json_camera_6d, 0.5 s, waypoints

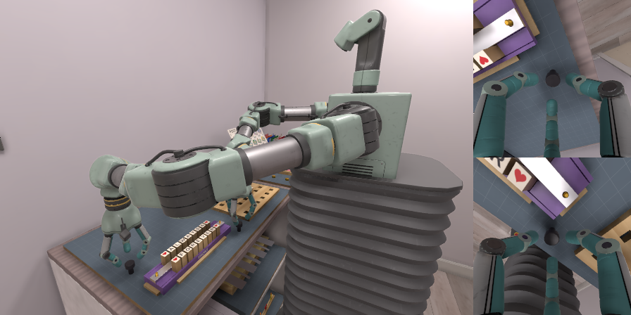R 8 211 774, 2 96 28, 33 -27 91, 44, tips 0 -30 147, 26 15 147, -26 15 146. L -296 265 594, 2 96 28, -47 26 -85, 44, tips 0 30 147, 26 -15 146, -26 -15 147. Base. Camera 492, -2 -96 -28
{"right": {"position": [0.008, 0.211, 0.774], "rotation": [-0.945, -0.073, 0.320, 0.328, -0.270, 0.905], "gripper": 0.044, "thumb": [0.000, -0.030, 0.147], "index": [0.026, 0.015, 0.147], "middle": [-0.026, 0.015, 0.146]}, "left": {"position": [-0.296, 0.265, 0.594], "rotation": [0.884, 0.116, -0.453, -0.467, 0.258, -0.846], "gripper": 0.044, "thumb": [0.000, 0.030, 0.147], "index": [0.026, -0.015, 0.146], "middle": [-0.026, -0.015, 0.147]}, "base": [0.000, 0.000, 0.000]}

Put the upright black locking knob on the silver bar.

{"right": {"position": [0.008, 0.211, 0.774], "rotation": [-0.945, -0.073, 0.320, 0.328, -0.270, 0.905], "gripper": 0.044, "thumb": [0.000, -0.030, 0.147], "index": [0.026, 0.014, 0.146], "middle": [-0.026, 0.015, 0.146]}, "left": {"position": [-0.295, 0.269, 0.595], "rotation": [0.959, -0.099, 0.265, 0.282, 0.267, -0.922], "gripper": 0.044, "thumb": [0.000, 0.030, 0.147], "index": [0.026, -0.015, 0.146], "middle": [-0.026, -0.015, 0.146]}, "base": [0.000, 0.000, 0.000]}
